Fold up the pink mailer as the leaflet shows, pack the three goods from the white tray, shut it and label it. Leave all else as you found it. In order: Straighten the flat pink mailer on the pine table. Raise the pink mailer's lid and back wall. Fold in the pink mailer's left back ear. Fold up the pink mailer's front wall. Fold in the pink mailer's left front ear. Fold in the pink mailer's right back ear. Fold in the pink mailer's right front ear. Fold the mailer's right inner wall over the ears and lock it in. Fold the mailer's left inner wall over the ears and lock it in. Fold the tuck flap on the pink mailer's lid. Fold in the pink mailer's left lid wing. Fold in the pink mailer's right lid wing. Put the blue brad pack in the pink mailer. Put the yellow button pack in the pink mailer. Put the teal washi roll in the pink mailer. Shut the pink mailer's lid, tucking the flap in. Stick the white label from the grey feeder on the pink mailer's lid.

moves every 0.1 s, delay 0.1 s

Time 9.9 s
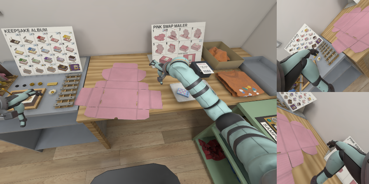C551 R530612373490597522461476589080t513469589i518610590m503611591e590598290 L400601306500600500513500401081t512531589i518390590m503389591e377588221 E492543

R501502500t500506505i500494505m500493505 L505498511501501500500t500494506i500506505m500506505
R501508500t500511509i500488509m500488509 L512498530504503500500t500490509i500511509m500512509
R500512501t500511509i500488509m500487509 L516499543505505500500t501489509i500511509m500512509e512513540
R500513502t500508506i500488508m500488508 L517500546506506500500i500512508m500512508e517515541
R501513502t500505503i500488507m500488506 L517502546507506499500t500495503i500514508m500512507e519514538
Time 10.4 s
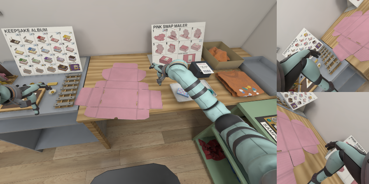C551 R530616374490597522461476589080t513479598i518598599m503598601e589599289 L406601323501600506507506400081t513521598i518401599m503402600e381592236 E492543

R501512501t500504502i500488506m500488504 L516503544507506499500t500497501i500514506m500512505e521513535
R501512501t500505502i500488504m500488502 L516505544507506500500t500495502i500513504m500512503
R501511503t500506503i500489502m500490501 L516507544508507500500t500494503i500511502m500511501
R500510503t500508504i500492501 L516510544508507500500t500492504m500512500
R500509502t500508503i500494500m500494500 L515512544508507500500t500492503i500505500m500505500
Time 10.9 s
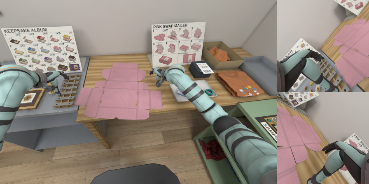C551 R530623375490597522461476589080t513486601i518582605m503583605e588601288 L413604346503599516496516401081t513514601i518419605m503417605e390596250 E492543

R501507502t500511502i500495500m500494500 L514514543509507499500t500488503i500504500m500505500
R501506502t500510501 L513517542509508499500t500489501
R500506503 L511521540510509500500t500493501i500502500
R500506503t500507500 L510524539510509500500t500496500
R500506503t500509501i500495500m500497500 L508526535509508499500t500499500i500500499
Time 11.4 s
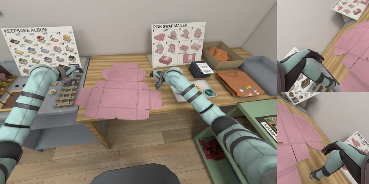C551 R530628377490597522461476589064t513499604i518576605m503576605e587601287 L420615369508595530481531407065t513501605i518424606m504424605e401598263 E492543

R501506503t500503500i500499500m500500501 L506527531508506499500t500491501i500506500m500504500
R501506503 L504528524506504500500t500499500i501500500m500501500
R501506503i500502500m500501500 L501527516t500494500i500504500m500502500
R500503502 L500519508t500501499i500497500m500498500
L501508502
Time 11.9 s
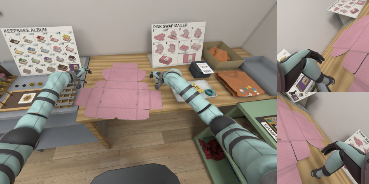C551 R531632379490597522461476589059t513503604i518575605m503576605e586601288 L422630384511592538474539412057t513495605i518427605m504426605e411595273 E492543

hold
Li500499500
L500498498
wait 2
R500497499 L500496497
R500497498
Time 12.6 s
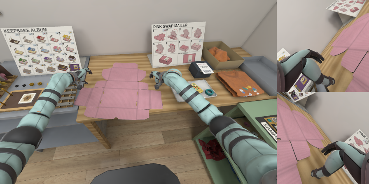C551 R531632379490597522461476589060t513503604i518575605m503576605e585601288 L422631384511592538474540412060t513497604i518424605m504424605e413595274 E492543

hold
hold
hold
R500506499 L501505499
R500513499 L501512498
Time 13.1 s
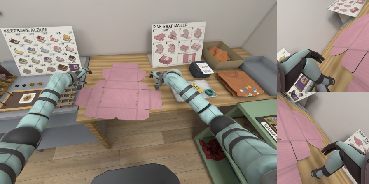C551 R531632379490597522461476589060t513503604i518575605m503576605e585602288 L422631384511592538474540412060t513497604i518424605m504424605e412595274 E492543

R501512498 L501512497
R501508496 L501508496
R500503495 L500503493
R499500494 L501500488
R500500494 L504500480497499501500
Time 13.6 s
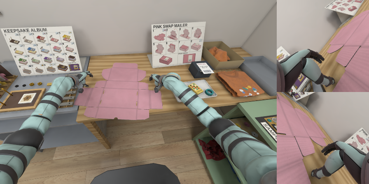C551 R531638378490597522461476589059t512504604i518575605m503576605e585604286 L422636381511592538474540412059t513496604i518424605m504424605e412598272 E492543

R501500493 L508500473494498502500
R505499491500499500500 L510500470493498502500t500502500
R509499489500498500500t501497500 L510500470493498501500
R511499488500497500500t501496500 L511500470494498501500t500503500
R511499488500497500500 L511500471495498501500e501514481
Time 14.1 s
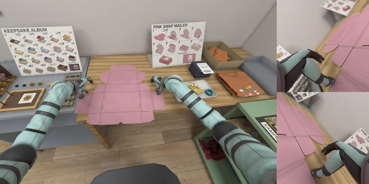C551 R533638374490597522459476588057t513505604i518575605m503576605e588604284 L427637367507596528476529407059t512496604i518424605m504424605e409604262 E492543

R511499488501497500500 L509500474496498501500
R509499488t500496500 L508500477t501501500
R508500490500498500500t499496500 L507499480499499500500
R506499493 L505499483
R503497498500499500500 L503496492
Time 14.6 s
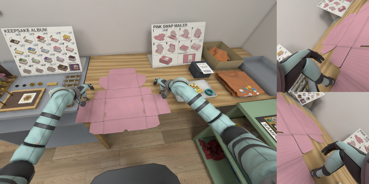C551 R538637369489597522455476586059t514503605i518575605m503576605e595604279 L431638355505597524479524405060t512497604i518424605m504424605e408611252 E492543

R501493502t499497500 L500492501
R500483502t499500500 L499483502
R500476499t500502500 L500477499
R500482498 L501482498
Rt500502500
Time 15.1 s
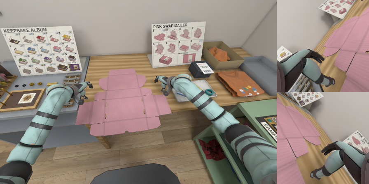C551 R538631369489597522455476586061t513501605i518575605m503576605e597602280 L431631354505597524479524405061t513497604i518424605m504424605e407610252 E492543

hold
hold
hold
B499500500
B494499500
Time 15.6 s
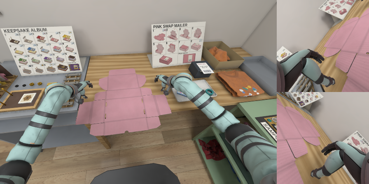C551 R538630369489597522455476586060t513502604i518575605m503576605e597602280 L431630354505597524479524405061t513497604i518424605m504424605e407610252 E492543

B487499500
L501497497500499500500 B485499500
hold
L499499499500500500500
hold
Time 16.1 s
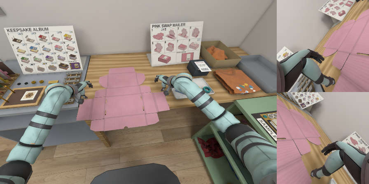C551 R538629370489597522455475586060t513502604i518575605m503576605e597602283 L431629355505597524480525405061t513497604i518424605m504424605e406610254 E492543

L499502504
hold
hold
hold
hold
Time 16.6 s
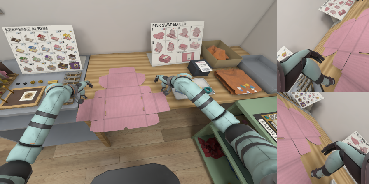C551 R538630368489597522455476586060t513502604i518575605m503576605e597602280 L431630354505597524480524405061t513497604i518424605m504424605e407610252 E492543

hold
hold
R490499485501499496500t500497500i500504500m500503500 L497495501499496493500
R481499471502499492500t500492500i500509500m500509500 L494491502499491487500
R477500466502499490500t500487499i500512500m500514500 L492491504499490485500
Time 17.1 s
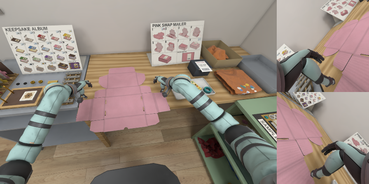C551 R535631364493597522453477585063t513501605i518577605m503577605e597602279 L430629354511597523485524404061t513497604i518424605m504424605e407609252 E492543

R476501467502498490500t500483495i500516495m500517496 L492494506498490484500
R475501469502498490500t500483493i500517492m500518493 L492496508498490484500
R475502470502498489500t501483489i500519488m500515491 L492497510498490485500
R473502471502498488500t499486490i500516489m500515490 L492497510499490485500
R472502473502499488500i500510493 L492498510499490484500
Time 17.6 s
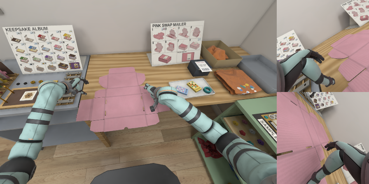C551 R521632346514595527446484583080t513475595i518604595m503603597e587611275 L426627360536590524513521403061t513497604i518424605m504424605e409609255 E492543

R473502477503500488500t499495496 L492500511498489484500
R475503481504501488500t501498498i500501499 L492501512498489485500
R476504483505501488500t501499499 L493501512500490485500
R477504483505502488500 L493502512501490485500
R478503484505502488500 L494504514502490486500
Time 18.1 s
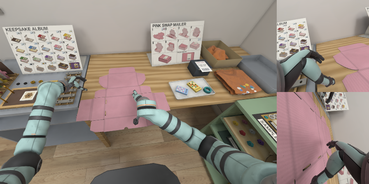C551 R509634337533588533444490583080t513471591i518608591m503609592e574616273 L423628366555578530534512407061t513497604i518424605m504424605e412609258 E492543

R478503486505502487500e471502500 L497506517503489486500
R478504487505502487500 L499509520503489485500
R478504488505501488500 L500512522504489485500
R478504490505501488500 L500514523504489486500
R480503492504502489500 L502514523504490487500
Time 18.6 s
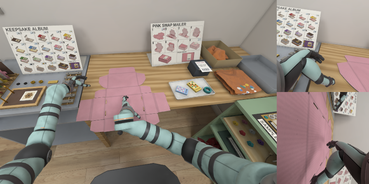C551 R497637331554574539446495584080t513471591i518608591m503609592e558618272 L422633378567558546554504416061t513497604i518424605m504424605e418608264 E492543

R488501495503501494500 L502508514502493492500
R497499498501500498500 L501502504
hold
R501499499
hold
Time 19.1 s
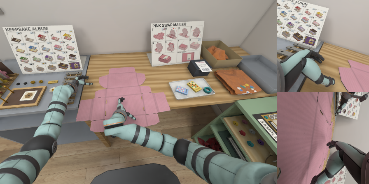C551 R493637329561568541447497584080t513471591i518608591m503609592e549617271 L422636383569550553561500421061t513497604i518424605m504424605e422604271 E492543

hold
R501498499 L502498499
hold
L502497499
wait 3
R501504499
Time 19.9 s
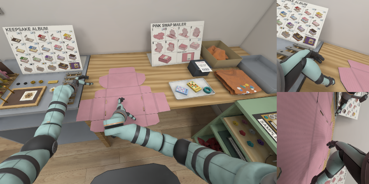C551 R493637329561568541446497584080t513471591i518608591m503609592e549617271 L422636383569550553561500421061t513497604i518424605m504424605e422604271 E492543

R501508499
R501510499
R501509499501500500500
R501505499505499501500
R501501498510499502500e507499504
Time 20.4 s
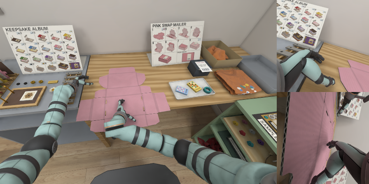C551 R493642329561568541446497584080t513470591i518608591m503609592e550618271 L422636383569550553561500421061t513497604i518424605m504424605e422604271 E492543

R501499498513500502500
R501499498513500502500
R502499498513500502500
R502500499513500502500 L504498499
R501499499508500502500 L516498500
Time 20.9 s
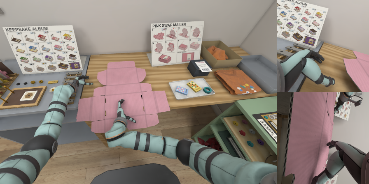C551 R493642329559559555447477581080t512470590i518608591m503609592e553618271 L422636383569550553561500421061t513497604i518424605m504424605e422604271 E492543

R501499499t502500500 L530499502
L533498503
Rt503500501 L531497502
L528497502
L526498502
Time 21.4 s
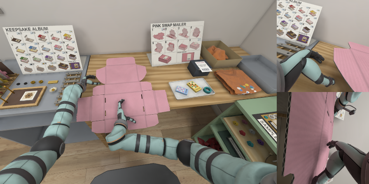C551 R493642329558556559447471580080t512470591i518608591m503609592e553618271 L437636385568550553561500421061t513497604i518424605m504424605e430607271 E492543

L517498501
hold
hold
Ri501500501
R501499500500500500500t501500500 L501498499501500500500
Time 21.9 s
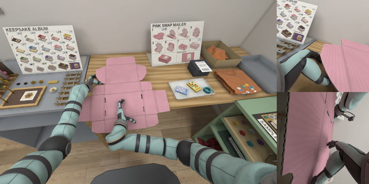C551 R493642329558556559447471580080t513470591i517608591m503609592e553618271 L442636386569550553561500421061t513497604i518424605m504424605e433607271 E492543

R501500501494500499500 L503497498502502498500
R500501501488500498500 L506496497502504497500
R500500501485500497500i501499500 L507495497503505496500e490498501
R501500501484500497500t502501499e494497505 L507495497503506496500e489497501
R501499501484500496500 L507495497502506496500t501500500e493497502
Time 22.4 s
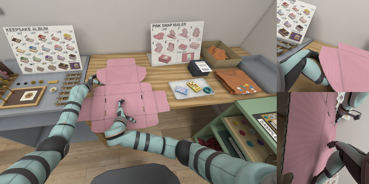C551 R493642329560564548446487583080t513470591i514609590m503609592e551618272 L445635385574545550556500417060t512497604i518424605m504424605e429607271 E492543

R501499501485500495500 L508493497503506495500e497497502
R501500501490500496500t499500500i506497502 L511488494503510494500
Ri507497503 L515482491503514494500
L514479489503517494500t503503500
Ri510498503 L512479488502518496500t503505500
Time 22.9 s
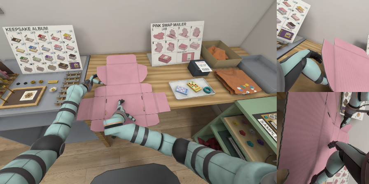C551 R493641329562568538446502584080t513471590i512608590m502609592e549617272 L450631382585535539542500409057t511494605i518424605m504424605e428606271 E492543

Ri511498502 L510479485501518498500t504505500
R501501499i512498502 L509479481500517499500t505505500
Ri511498502 L507481474499510500500t506505500
Ri511498502 L506484466
Ri511499502 L507490461t505504499
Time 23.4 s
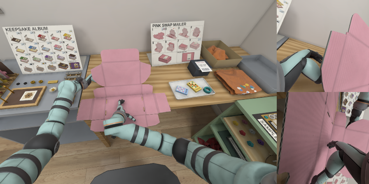C551 R493641329562568538446502584080t513471590i515607591m503609592e549617272 L455620370594532513514500401060t512497605i518424605m504424605e421608266 E492543

Ri512498501 L507496460500501499500
L506503463
Ri512498501 L505510467t501503500
L504512473t499504500
Ri512498502 L503510482
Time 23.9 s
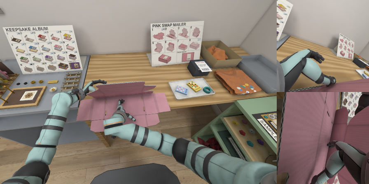C551 R493641329562568538446501584080t513471590i517608591m503609592e549617272 L457621352594531513514500401061t516497604i518424605m504424605e418616251 E492543

L500497505t497503500
L497485527500500500500
L495485539t497501500
R501502500i511497502 L494492542t497500499
R501499500 L492500540t497499499
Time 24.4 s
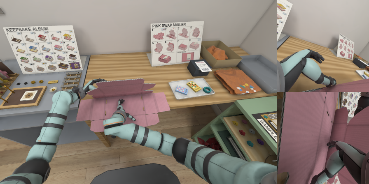C551 R493641330562568539446501584080t513471590i518609591m503609592e549617273 L456619358594531513513500401063t515500605i518424605m504424605e418613257 E492543

R501495500 L489506536500499501500
R501493499i510497502 L482509530500497504500t498499500
R500492498499500499500i507497501 L475510522499495507500
R500491498i505497501 L466508512498493510500t500499501
R501489499 L459506505498492511500t501499501
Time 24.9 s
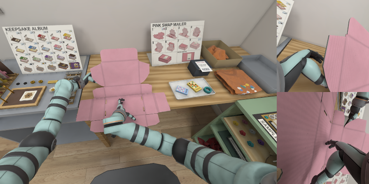C551 R493639329563568538447502584080t513471590i526607593m503609592e548617271 L448623375592535515516500401062t511498604i518424605m504424605e421601274 E492543

R501489499i493502499 L456504498498493510500
R501491499i491503498 L459502495498494509500t501499500
R501494499i491503498 L475500496
hold
L501498499
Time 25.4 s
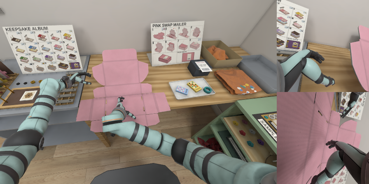C551 R493635329563568537446503584080t513471590i520607592m503609592e548617271 L427626377584549523527500404061t512497605i518424605m504424605e413597273 E492543

Ri499500500
hold
hold
R500497501497497504500t500505505i500496504m500495505 L499494494500506505500t500506500i500494500m500494500
R499497503494493506500t500510508i500490508m500489508 L496489489501513509500t500508500i500493500m500493500
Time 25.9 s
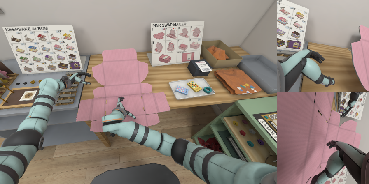C551 R493635329562569537446503584080t513471591i518608591m503609592e547617271 L427626376583550522526500403061t512497605i518424605m504424605e413597273 E492543

R500497504493492507500t500511508i500489508m500488508 L496488489501515510500
R500497504493493507500i500487508m500487508 L498489490501515510500i500497500m500497500
R501497505493493507500t500505503i500489507m500490506 L499490490501516510500
R500497504493493507500t500504502i500495503m500496503 L500491491500516510500
R500497504493493507500t500504502i500495502m500496502e512494512 L502493493500515510500
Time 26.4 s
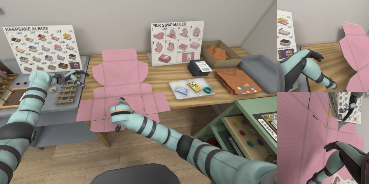C551 R492634332546582535433506574080t513483600i518592603m503592604e554616275 L425622370574567498494504400076t512505604i518417605m503417605e410588278 E492543

R499498505493493507500t500505503e515491517 L504494494501515510500
R500498505493493507500t500501500i500496502m500497501e516489519 L506495495502515511500
R500498505492493507500t500515503i499487504m500492501e515490515 L506495496503514511500
R500498505492492507500t500503501i500500501m500499500 L507496495505513512500
R500498505493492507500t500513504i500496501m500497501 L507497492507511512500
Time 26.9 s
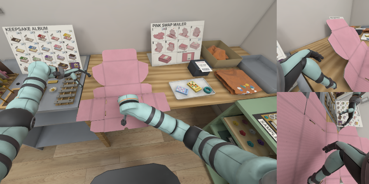C551 R490634334532590529424507564080t513492603i518584606m503587605e560612281 L426621368559579485469505405076t512505604i518417605m503417605e411581283 E492543

R499498505493493507500t500496500i500507498m500504500 L506498490509511512500
R499499505492493507500 L505499489509511512500
R499499505492493507500t500494498i500506498 L504501489508511511500
R499499506493493507500 L503503488508511511500
R499499506493493507500 L502505488509511511500
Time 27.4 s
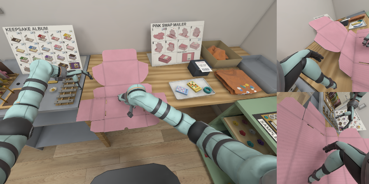C551 R489634337517597519415505552080t513491604i518589604m503589606e565609286 L427622363536592488448510415076t512505604i518417605m503417605e409587278 E492543

R499500506493493507500 L501506489509511512500
R498500505493493507500 L499507490508511512500
R498499505493492507500 L498508491508511511500
R499499506493493507500 L498509493508511511500
R499501506493494507500 L497509495508511511500
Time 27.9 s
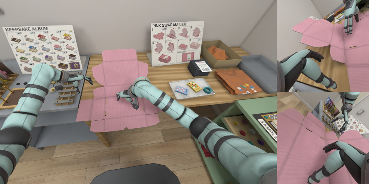C551 R487635340502600507408499539080t513490603i518589604m503590606e567606289 L426627359514599499429509430076t512505604i518417605m503417605e406592273 E492543

R499506503496496505500 L499504498505507507500
R500510500 L500500499
R501513499500500500500
R501513499
R501508499
